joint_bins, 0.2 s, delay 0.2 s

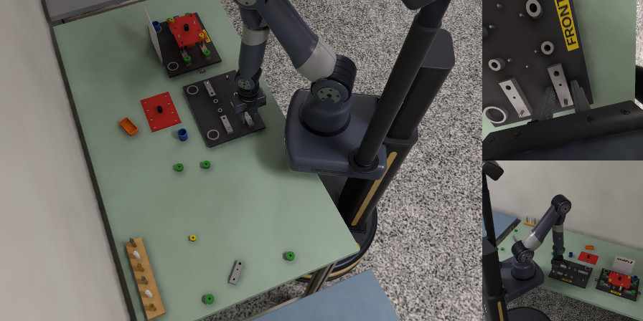R joints 11 47 127 2 6 48, 307 -45 848, -1 0 -100, -87 -49 0, 30. Torso joints 585. Base. Camera 214 857 2134, 6 -49 -87, -99 -12 -1

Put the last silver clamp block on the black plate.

124 117 131 126 137 130 70 128 128 128 128
